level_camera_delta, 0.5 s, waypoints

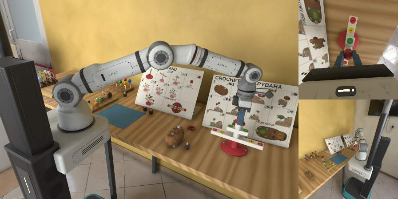R 406 476 784, 0 100 0, -33 0 -94, 27. Base. Camera 631, 0 43 91, 100 1 0

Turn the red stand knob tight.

R500500499499627500498 B500500500
